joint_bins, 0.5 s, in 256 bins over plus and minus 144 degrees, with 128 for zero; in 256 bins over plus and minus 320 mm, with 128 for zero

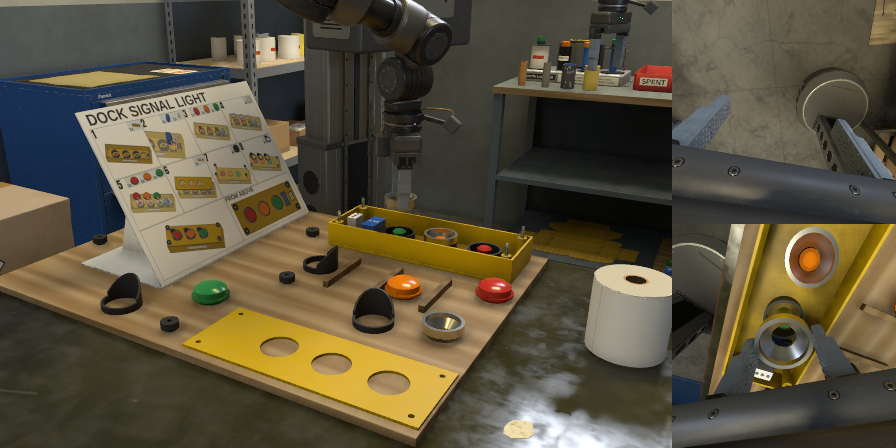R joints 84 43 -116 132 -70 -22 124, 348 -276 108, 0 0 -100, 79 -61 0, 57. L joints -18 120 3 136 -58 8 144, 321 463 283, 0 0 -100, 0 -100 0, 110. Torso joints 830. Base. Camera 1096 -1083 458, -71 62 -34, 66 75 0

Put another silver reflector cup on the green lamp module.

122 128 128 123 131 124 122 121 128 128 128 128 128 128 128 255 128 128 128 128
